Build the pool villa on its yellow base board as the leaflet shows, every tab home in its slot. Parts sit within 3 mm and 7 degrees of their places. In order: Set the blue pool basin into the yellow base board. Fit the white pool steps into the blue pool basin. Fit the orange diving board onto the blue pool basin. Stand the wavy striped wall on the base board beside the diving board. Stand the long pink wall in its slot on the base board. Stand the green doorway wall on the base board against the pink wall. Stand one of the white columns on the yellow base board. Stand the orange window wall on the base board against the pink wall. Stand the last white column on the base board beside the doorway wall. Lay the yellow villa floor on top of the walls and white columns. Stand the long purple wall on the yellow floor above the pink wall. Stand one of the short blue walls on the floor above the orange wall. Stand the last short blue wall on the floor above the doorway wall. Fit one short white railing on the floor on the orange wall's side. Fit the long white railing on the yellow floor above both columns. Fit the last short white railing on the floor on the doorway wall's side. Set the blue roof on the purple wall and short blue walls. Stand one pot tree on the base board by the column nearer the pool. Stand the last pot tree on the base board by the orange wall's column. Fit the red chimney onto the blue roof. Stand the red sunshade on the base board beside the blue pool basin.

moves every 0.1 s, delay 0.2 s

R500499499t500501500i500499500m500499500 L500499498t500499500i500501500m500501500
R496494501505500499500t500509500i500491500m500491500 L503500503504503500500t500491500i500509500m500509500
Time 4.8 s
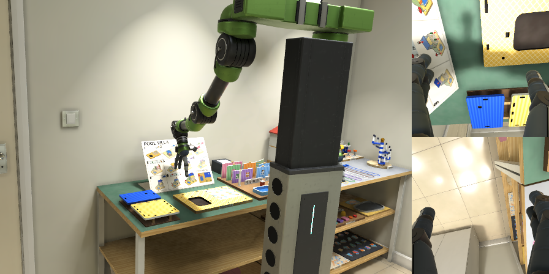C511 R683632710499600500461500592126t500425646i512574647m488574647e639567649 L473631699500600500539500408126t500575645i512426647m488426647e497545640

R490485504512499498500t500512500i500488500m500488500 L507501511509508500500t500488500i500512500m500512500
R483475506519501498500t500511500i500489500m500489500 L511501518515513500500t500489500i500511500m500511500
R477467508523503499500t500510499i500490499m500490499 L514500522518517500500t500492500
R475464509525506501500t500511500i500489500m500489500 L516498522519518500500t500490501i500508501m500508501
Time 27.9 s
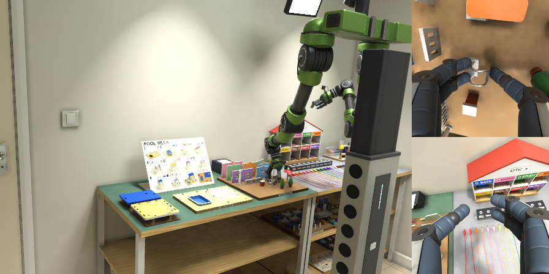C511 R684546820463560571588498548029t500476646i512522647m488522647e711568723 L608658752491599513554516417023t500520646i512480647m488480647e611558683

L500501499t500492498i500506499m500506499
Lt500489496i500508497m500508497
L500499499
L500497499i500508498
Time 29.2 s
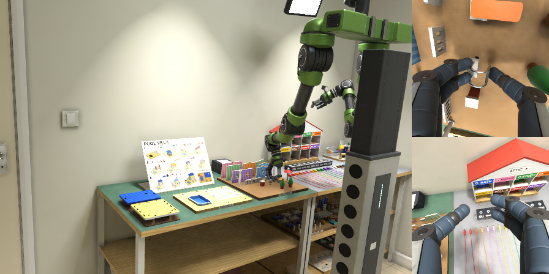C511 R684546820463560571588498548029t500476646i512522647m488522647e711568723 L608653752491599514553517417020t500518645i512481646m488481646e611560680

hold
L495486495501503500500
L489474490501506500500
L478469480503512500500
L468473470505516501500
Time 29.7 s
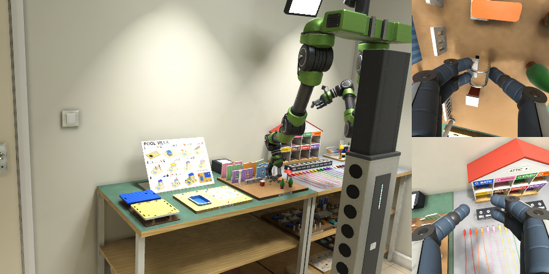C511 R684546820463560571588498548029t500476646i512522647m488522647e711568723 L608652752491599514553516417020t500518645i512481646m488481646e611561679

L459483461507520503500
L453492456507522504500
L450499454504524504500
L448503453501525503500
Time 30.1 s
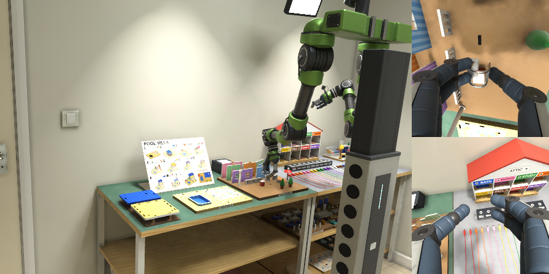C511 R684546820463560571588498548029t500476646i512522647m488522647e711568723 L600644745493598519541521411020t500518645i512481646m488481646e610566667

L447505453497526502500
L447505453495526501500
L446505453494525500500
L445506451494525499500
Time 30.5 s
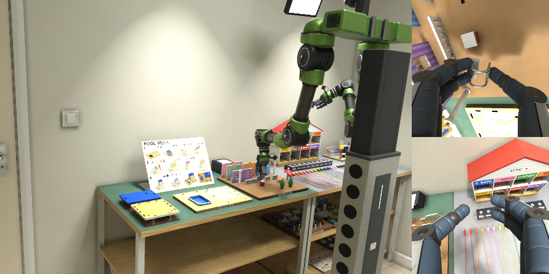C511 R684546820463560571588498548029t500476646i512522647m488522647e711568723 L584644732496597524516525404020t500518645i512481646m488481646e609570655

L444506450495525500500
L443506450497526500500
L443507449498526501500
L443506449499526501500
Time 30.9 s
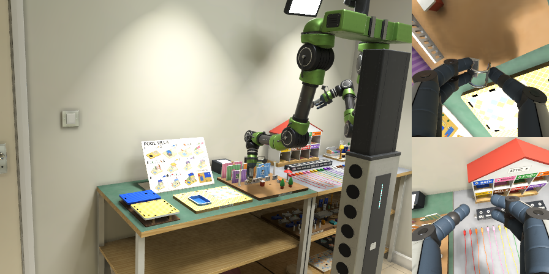C511 R684546820463560571588498548029t500476646i512522647m488522647e711568723 L567646719502598519490519402020t500518645i512481646m488481646e607570650

L443506450500526501500
L443506450500527501500
L443507450500527501500
L443507450500527501500
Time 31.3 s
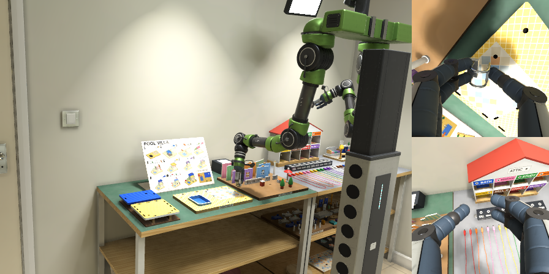C511 R684546820463560571588498548029t500476646i512522647m488522647e711568723 L549648705507598517465518408020t500518645i512481646m488481646e605571646

L442506450500527501500
L442506450500527501500
L443506451500526501500
L446507453500525501500
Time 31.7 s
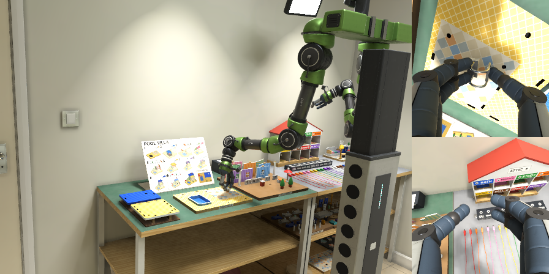C511 R684546820463560571588498548029t500476646i512522647m488522647e711568723 L532650690512598515440519422020t500518645i512481646m488481646e602570645

L455509461500521501500
L466512471500516501500
L480510482
L490506491
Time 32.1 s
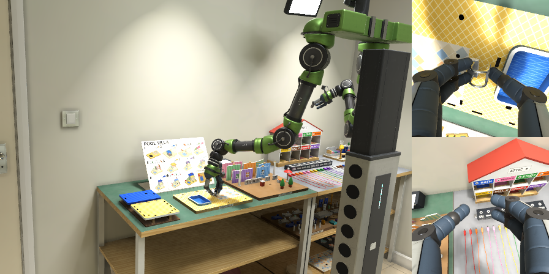C511 R684546819463560571588498548029t500476646i512522647m488522647e711568723 L515652677516598511422519440020t500518645i512481646m488481646e594569644

hold
hold
hold
hold
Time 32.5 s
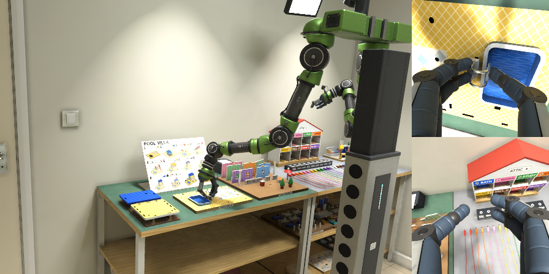C511 R684546819463560571588498548029t500476646i512522647m488522647e711568723 L510655673516598510417519447020t500518645i512481646m488481646e590568645

L500501499501500500500
L500503498502501499500
hold
hold
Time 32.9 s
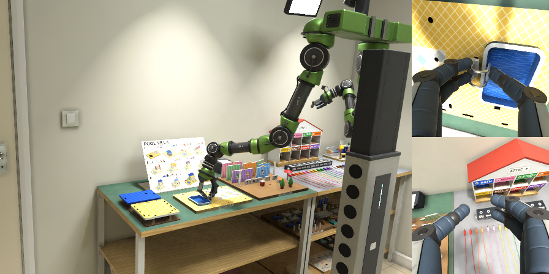C511 R684546819463560571588498548029t500476646i512522647m488522647e711568723 L510655673516598510417519447020t500518645i512481646m488481646e590568645

L500502499501500500500
L500503499
hold
L501502500
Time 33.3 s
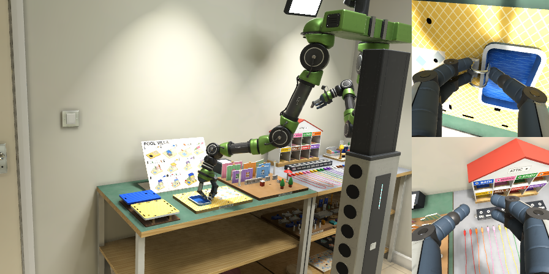C511 R684546819463560571588498548029t500476646i512522647m488522647e711568723 L509656672517598511417520448020t500518645i512481646m488481646e590568644

hold
hold
L500501500
hold
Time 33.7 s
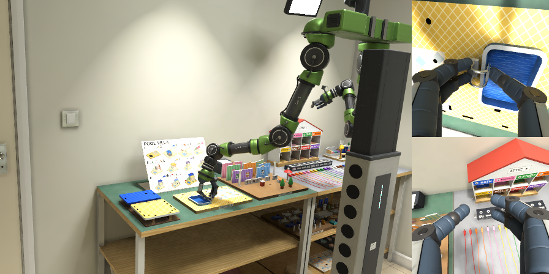C511 R684546819463560571588498548029t500476646i512522647m488522647e711568723 L510656672517598512417520448020t500518645i512481646m488481646e590568644

hold
hold
L500500499t500487496i500512496m500511496
L500502500t500486495i500513496m500513496
L501504500t500486495
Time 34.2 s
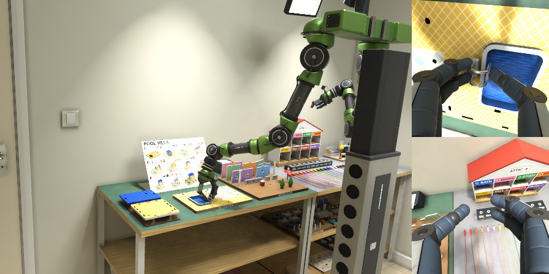C511 R684546819463560571588498548029t500476646i512522647m488522647e711568723 L510657673517598511417520448020t500518645i512481646m488481646e590568645

L501506500
L501507500
L501507500t500487495i500512496m500512496
L501506500
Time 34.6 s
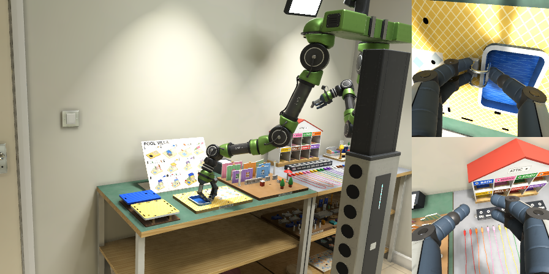C511 R684546819463560571588498548029t500476646i512522647m488522647e711568723 L510658673517598511417520448019t500518645i512481646m488481646e589568645

Lm500511496
L500500499
hold
hold
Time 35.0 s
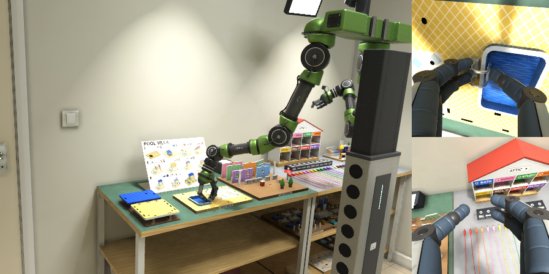C511 R685546819463560571588498548029t500476646i512522647m488522647e711568723 L510658673517598512417520448019t500518645i512481646m488481646e588567645

hold
hold
L501500500
hold
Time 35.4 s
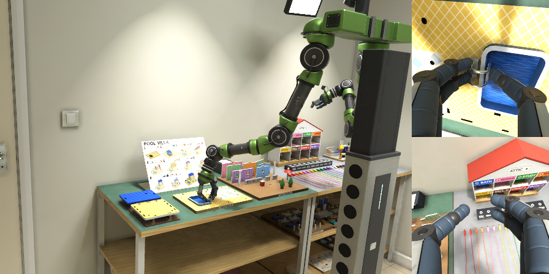C511 R684546820463560571588498548029t500476646i512522647m488522647e711568723 L510658673517598511417521448019t500518645i512481646m488481646e589567645

Lm500512496
Lt500490497i500509497m500509497
Lt500497499i500503499m500503499
Lt500501500i500499500m500499500
Lt500502500i500498500m500498500
Lt500503500i500496500m500496500
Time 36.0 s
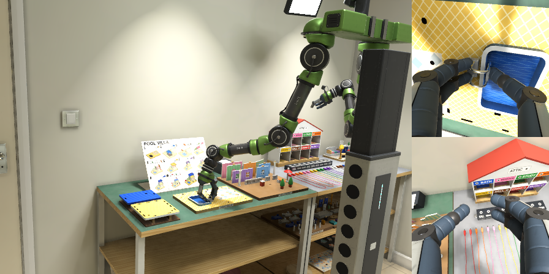C511 R684546819463560571588498548029t500476646i512522647m488522647e711568723 L510658673517598511417520448021t500519645i512481646m488481646e589568645

Lt500504500i500495500m500495500
Lt500508500i500493500m500494500
Lt500506500i500495500
hold
hold
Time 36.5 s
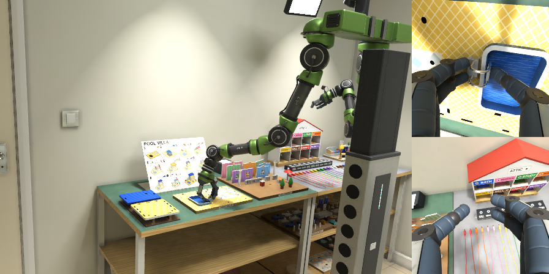C511 R684546820463560571588498548029t500476646i512522647m488522647e711568723 L510658673517598511417520448031t500524645i512476646m488476646e589568645

L500496499
L500485499
L502473500
L508465505500503500500
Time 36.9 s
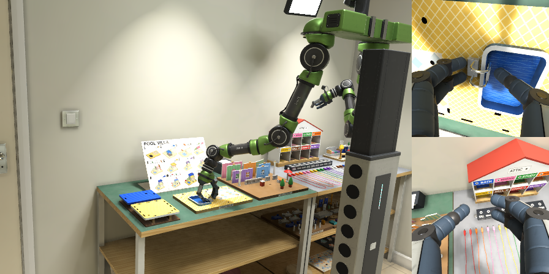C511 R684546819463560571588498548029t500476646i512522647m488522647e711568723 L510658673517598512417520448038t500528645i512473646m488473646e589568645

L517464512500506500500
L531472524499512501500
L543480535499517501500
L552489543499521502500
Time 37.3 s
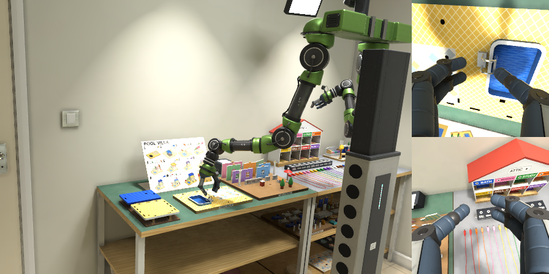C511 R684546819463560571588498548029t500476646i512522647m488522647e711568723 L512648675517598511415520450038t500528645i512473646m488473646e593569643

L557494546499523501500
L559497548500524501500
L559498548500524501500
L559499548500524502500
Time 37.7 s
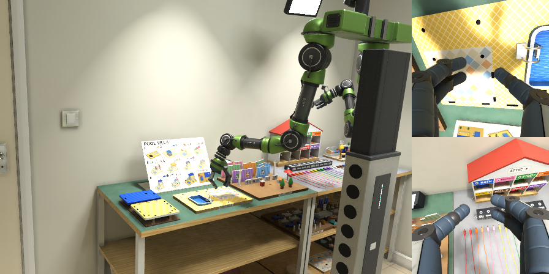C511 R684546820463560571588498548029t500476646i512522647m488522647e711568723 L528645687517598506407518469038t500528645i512473646m488473646e604571641

L559499548500523502500
L559499548501523502500
L560499547501523501500
L559499548501524501500
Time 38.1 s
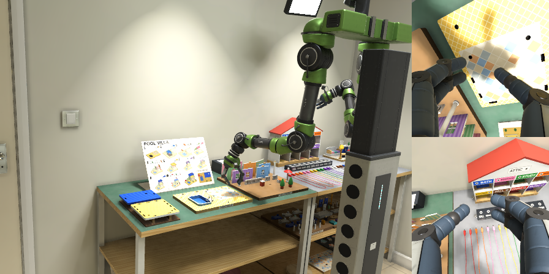C511 R684546820463560571588498548029t500476646i512522647m488522647e711568723 L546644701515599501401515493038t500528645i512473646m488473646e611572638

L559500548501524501500
L559500548501524501500
L559500548501524501500
L560499548501523501500
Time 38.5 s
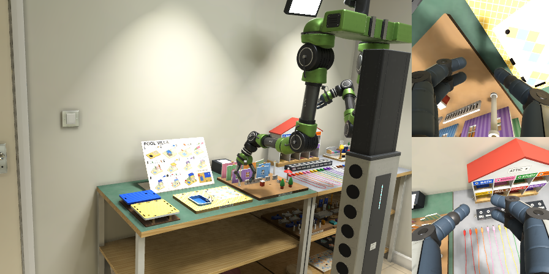C511 R684546820463560571588498548029t500476646i512522647m488522647e711568723 L564644715513599497402513518038t500528645i512473646m488473646e614572637

L560499548501523502500t500506500i500495500m500494500
L559498548501523502500t500514500i500486500m500486500
L559499547501524501500
L559498548502524501500
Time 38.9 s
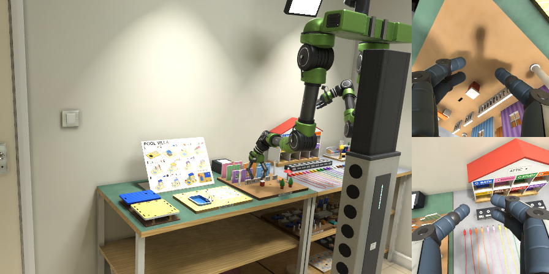C511 R684546820463560571588498548029t500476646i512522647m488522647e711568723 L583644729510599495410511541043t500531645i512470646m488470646e614572641

L559499547502524501500
L559499548502524501500
L559500547502524501500
L558503546502523501500
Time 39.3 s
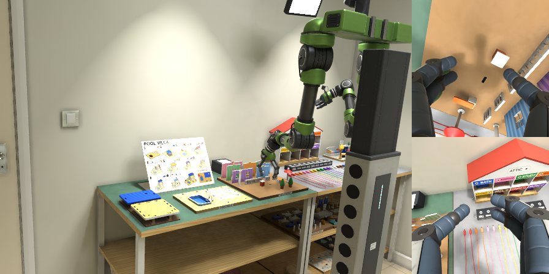C511 R684546820463560571588498548029t500476646i512522647m488522647e711568723 L601644743506600494423509563065t500542645i512459646m488460646e615571649

L554507543502521501500
L543515534501517500500
L530521523501512500500
L517518512
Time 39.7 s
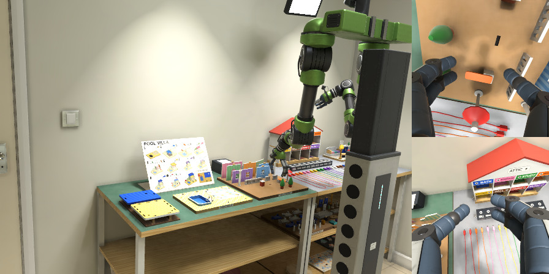C511 R684546820463560571588498548029t500476646i512522647m488522647e711568723 L619646756503600494439507579065t500542645i512459646m488460646e618568661

hold
hold
hold
hold
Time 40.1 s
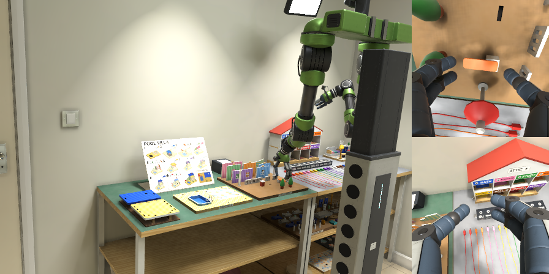C511 R684546820463560571588498548029t500476646i512522647m488522647e711568723 L625651761503600494446507584065t500542645i512459646m488460646e621565668

hold
L499506499
L499512499
L499516499500500499500
L499516498
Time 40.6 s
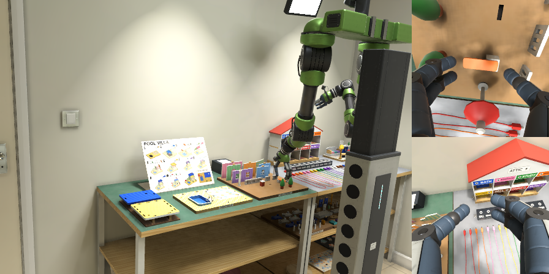C511 R684546820463560571588498548029t500476646i512522647m488522647e711568723 L625651761503600494446506584065t500542645i512459646m488460646e621565668

L500511498
L500506498
L500502499
Lt500496500i500504500m500504500
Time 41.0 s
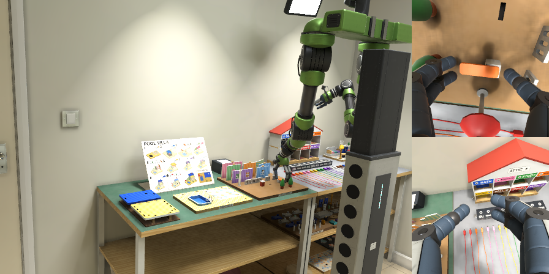C511 R684546820463560571588498548029t500476646i512522647m488522647e711568723 L625656761504600494446507584065t500542645i512459646m488460646e621564671

Lt500490500i500510500m500505500
Lt500495500i500505500m500505500
Lt500495500i500505500m500505500
Lt500501500i500500501m500505500
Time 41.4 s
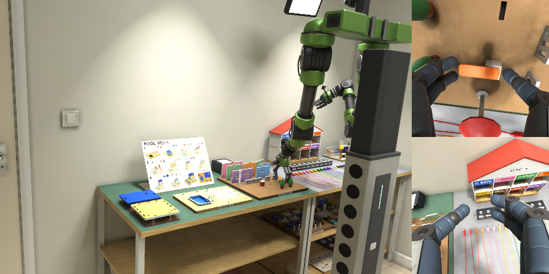C511 R684546820463560571588498548029t500476646i512522647m488522647e711568723 L625657761504600494446507584059t500538645i512463646m488462646e621564671

Lt500499500i500501500m500501500
Lt500495500i500503500m500502500
Lt500491499i500506499m500504500
Lt500490498i500507499m500506499
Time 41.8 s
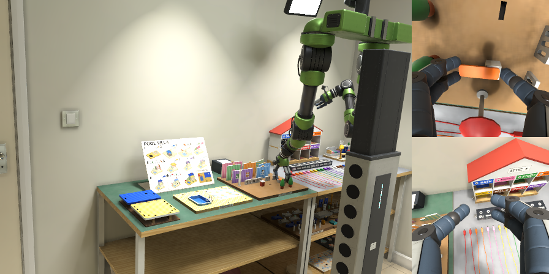C511 R684546820463560571588498548029t500476646i512522647m488522647e711568723 L625657761504600494446507584054t500536645i512465647m488465647e621564671

L500497498t500490498i500508499m500508499
L500494498
L500490498
L500488499
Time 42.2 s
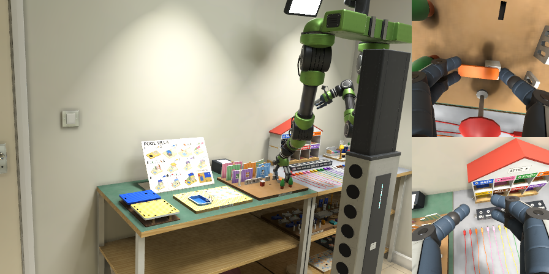C511 R684546820463560571588498548029t500476646i512522647m488522647e711568723 L625657761504600494446507584051t500534645i512466647m488465647e621564671

L500486499
L500486499
L500489498
L500493498
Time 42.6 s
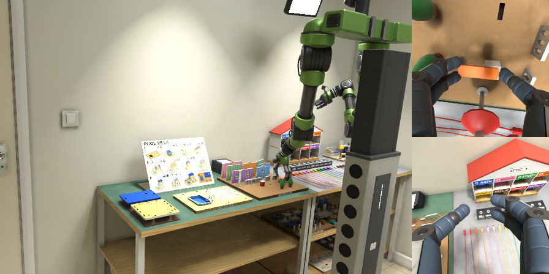C511 R684546820463560571588498548029t500476646i512522647m488522647e711568723 L625654761504600494446507584051t500534645i512466647m488465647e621565669

hold
hold
hold
L491490492
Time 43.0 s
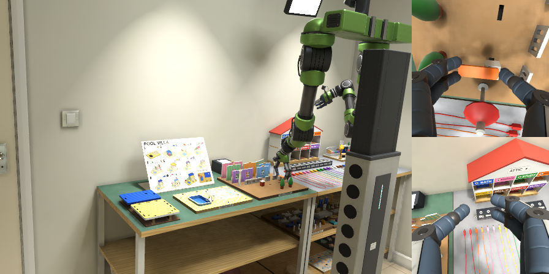C511 R684546820463560571588498548029t500476646i512522647m488522647e711568723 L625651761504600494446507584051t500534645i512466647m488465647e621565668

L482481484
L468477471501500500500
L458478461
L451482454
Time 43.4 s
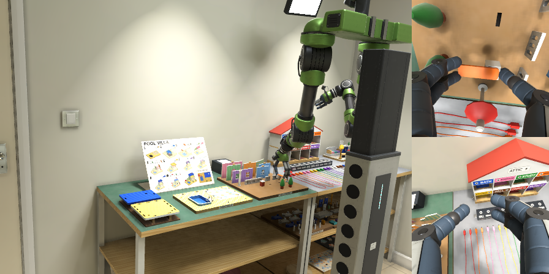C511 R684546820463560571588498548029t500476646i512522647m488522647e711568723 L622648759504600494446507584051t500534645i512466647m488465647e620566666

L447485452
L446487451500500501500
L446489451
L446491450
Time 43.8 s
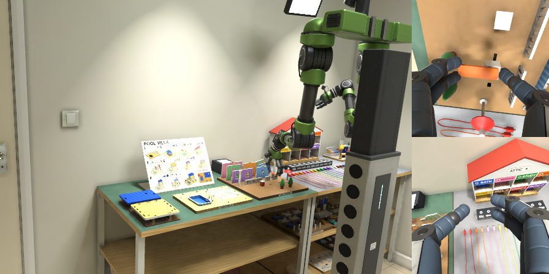C511 R684546819463560571588498548029t500476646i512522647m488522647e711568723 L607643746504600495446506584051t500534645i512466647m488465647e616571651

L447494451501500501500
L452501456
L460508463
L474509475
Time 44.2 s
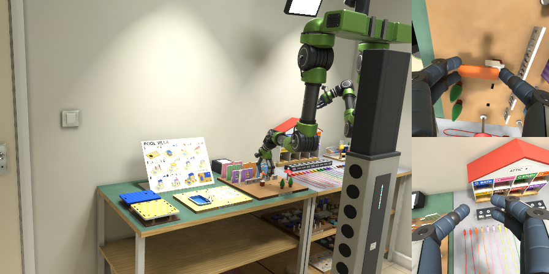C511 R684546820463560571588498548029t500476646i512522647m488522647e711568723 L590640733504600495446506584051t500534645i512466647m488465647e615572638

L486507486
hold
hold
hold
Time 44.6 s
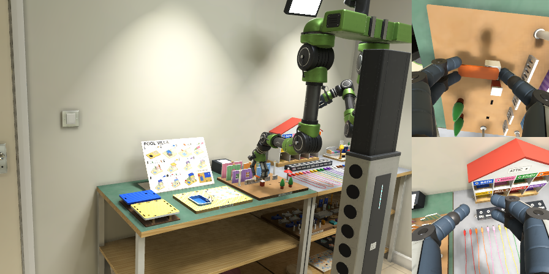C511 R684546819463560571588498548029t500476646i512522647m488522647e711568723 L581643726503600496446505584051t500534645i512466647m488465647e616572632

hold
hold
B500505500
B500514500
B501525499
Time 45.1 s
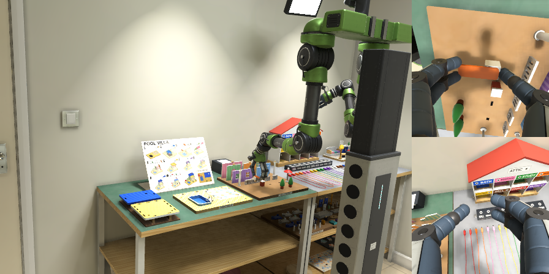C511 R684546820463560571588498548029t500476646i512522647m488522647e711568723 L581643725503600496446505584051t500534645i512466647m488465647e616572632

B501535499
L496500496 B501545499
B501554499
B501560498
